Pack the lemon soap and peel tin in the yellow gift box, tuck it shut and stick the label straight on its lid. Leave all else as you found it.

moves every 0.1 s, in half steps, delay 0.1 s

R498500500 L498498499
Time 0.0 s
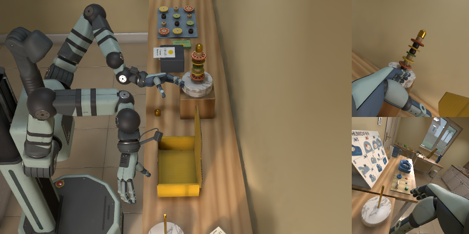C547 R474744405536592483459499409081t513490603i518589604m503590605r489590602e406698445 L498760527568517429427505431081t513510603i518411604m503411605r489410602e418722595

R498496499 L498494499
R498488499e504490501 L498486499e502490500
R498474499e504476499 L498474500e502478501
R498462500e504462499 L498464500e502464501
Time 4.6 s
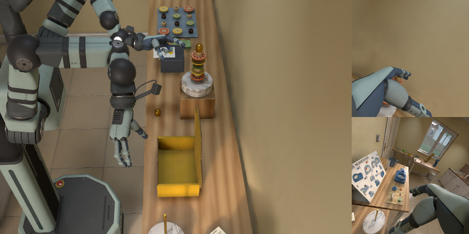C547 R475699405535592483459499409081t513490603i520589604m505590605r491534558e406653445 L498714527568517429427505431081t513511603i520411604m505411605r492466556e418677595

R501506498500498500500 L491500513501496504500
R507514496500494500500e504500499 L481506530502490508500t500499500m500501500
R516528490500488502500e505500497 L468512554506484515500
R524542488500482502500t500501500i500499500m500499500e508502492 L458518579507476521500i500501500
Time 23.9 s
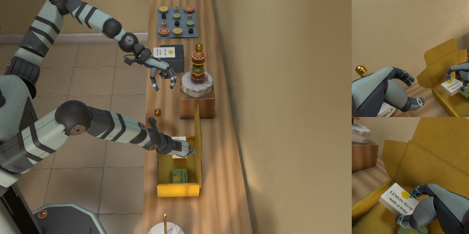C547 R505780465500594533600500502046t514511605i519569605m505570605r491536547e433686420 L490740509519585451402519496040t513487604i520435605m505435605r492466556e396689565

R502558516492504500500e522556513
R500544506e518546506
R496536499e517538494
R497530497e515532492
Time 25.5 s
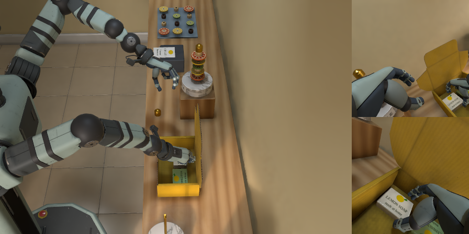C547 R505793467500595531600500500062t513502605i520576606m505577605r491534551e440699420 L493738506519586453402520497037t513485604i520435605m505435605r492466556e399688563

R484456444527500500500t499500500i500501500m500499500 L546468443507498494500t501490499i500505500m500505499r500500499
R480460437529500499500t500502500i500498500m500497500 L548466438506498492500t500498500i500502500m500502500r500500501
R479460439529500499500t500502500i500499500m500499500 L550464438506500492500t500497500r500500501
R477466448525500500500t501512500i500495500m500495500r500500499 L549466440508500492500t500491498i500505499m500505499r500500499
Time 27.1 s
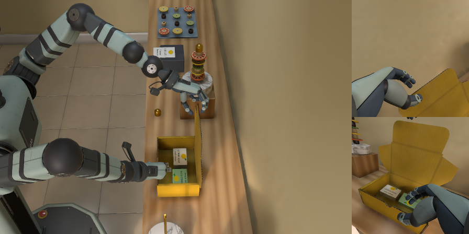C547 R485779447500582558600500499032t513517605i520561606m505560605r491534556e433683387 L518728469530588463405531497026t513480604i520442605m505441605r492466556e422679525

Rt500503500i500498500m500499500
Rt500498500i500501500m500502500r500500501
Rt500499500
Rm500501500
hold
R498500500
L498500500
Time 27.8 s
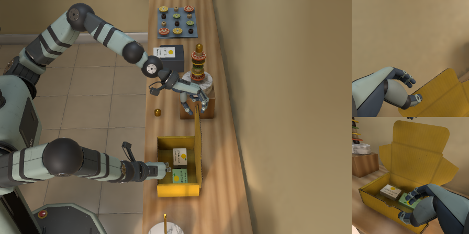C547 R485779447500582558600500499028t513519604i520560605m505560605r491534556e433683387 L518728469530588463405531497026t513480604i520442605m505441605r492466556e422679525

hold
hold
R498512500t500502500i500498500m500498500 L500508498t500499500i500501500m500502500
R498524500t500505500r500500499 L503520497t500495499
R500534500501500498500t500501500i500499500m500499500r501500500 L507528496t500499500i500500501m500501500
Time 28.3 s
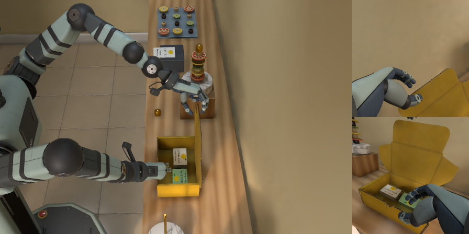C547 R485780447500582558600500499028t513519604i520560605m505559605r491534556e434684387 L518729469530588463405531497025t513480604i520442605m505441605r492466556e423679525

R502536500t500503500i500497500m500497500 L507526496t500496500i500503500m500503500
R500526498t500504500i500496500m500495500 L503516495i500504500m500505500
R498510500i500496500 Lt500497500i500505500
Rt500504500i500495500m500495500r499500500 Lt500497500i500504500m500505500
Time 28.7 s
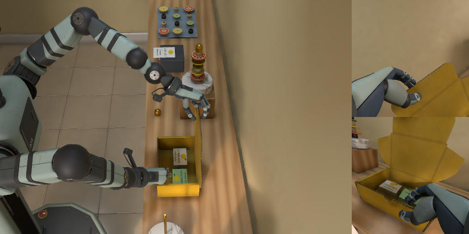C547 R486787447501581558600499500021t513523604i520556605m505556605r492534555e437690387 L520734468529588463405531497019t513476604i520444605m505445605r492466556e425682524

R496502501t500504500i500495500m500495500 L496498501t499497500i500505500m500505500
Rt500504500i500495500m500495500 Lt499497500i500505500m500505500
Rt500504500i500495500m500495500r500500501 L500500500t500496500i500505500m500505500
R496504499t500504500i500495500m500495500 Lt500496500i500505500m500505500
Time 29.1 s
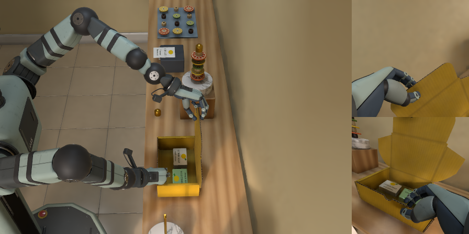C547 R486787447501581558600499500010t513528604i520551605m505550605r491534554e437690388 L519734468530588463405531497010t513473604i520450605m505451605r492466556e425682524

R496504501t500499500i500495500m500495500 Lt500496500i500505500m500505500
R491504506i500495500m500495500 L493500506t500496500i500505500m500505500
R487504514t500504499m500499500 L487500516i500505500m500503500
R481502523t501513497i499496498m500497498r500500499 L485500522t501490496i499505497m500504497r500500499e494504524
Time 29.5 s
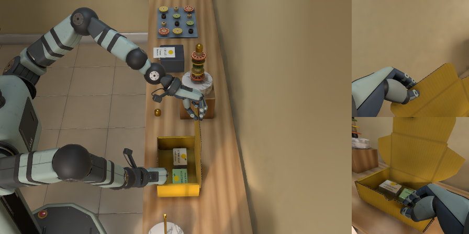C547 R486787447501581558600499499004t513528605i520545606m505544605r492534554e437690388 L519734468530588463405531497001t513469605i520455606m505456606r492466556e425682524

R480502528t502522492i498493496m499493495r500500498 L482500527t502480491i497510495m499509494r500500497
R480504528t503528487i497489494m499488493 L482500527t503473486i496513493m499512492
R482502525r500500498 L484498527t502475488
R481502523r500500498 L485496522i497514493r500500498
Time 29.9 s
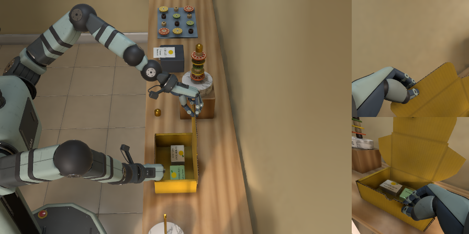C547 R483787452501581558600499500000t513532604i519542604m505543604r492535552e438690391 L516735472530588463405531497000t513466604i519455605m505457605r492466553e423681529

R484502518 L484496520501500498500i499515493m500513492r500500498
R488502511r500500498 L481498513501500487500r500500498
Rm500488493r500500498 L474502504500500475500
L467504500501500463500t502476488m499512493r500500498
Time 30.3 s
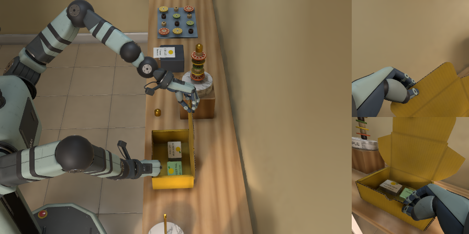C547 R481787455501581558600499500000t512533604i519543604m504543604r492535550e438689394 L513735476533587464406534498000t513466604i518456605m505457605r492466551e420681534

Rr500501498 L463506499501500456500
L460510498501502454500
L462514497499502455500r500499498
L467518498498500459500e519542520
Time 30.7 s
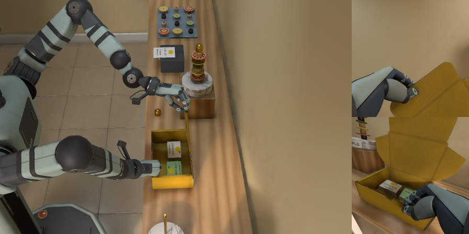C547 R480787455501581558600499500000t512533604i519543604m505543604r492536548e438690394 L507736476556575465420560499000t513466604i517455605m506457605r492466549e418683540

L470520497500500465500e529554509
L477524498500500469500e537562501
L481528499500500469500t501478489m497513492r500499499e548574486
L483532498501500471500e553586474
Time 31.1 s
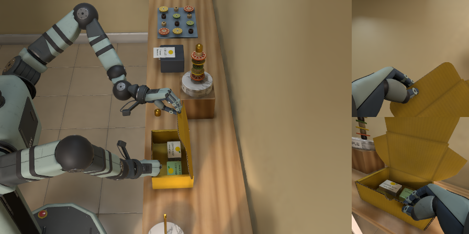C547 R480787455501581558600499499000t512533604i519543604m505543605r492536548e438690394 L501737476574557464439579498000t514465603i517454606m506457605r492465548e422692544

L485538500501500473500e551600473
L488544501502500477500t502479489i500516493m497513492e539606484
L490548500503500481500t501490496i500508497m498507497e524608496
L492546500503500487500t500501500i501500500m500501500e507600511
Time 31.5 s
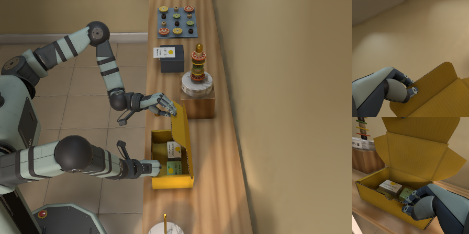C547 R480787455501581559600499499000t513533604i519543604m505544605r492536548e438690394 L498741476584542464455589499000t514463603i516454606m507455606r492464547e431709540

L490540502500500492500i501499500m500501500e497588519
L490534502500500494500e490576519
L492532500500500494500m500503499e490566511
L496532499t500499500i499500500m500503499e491554506
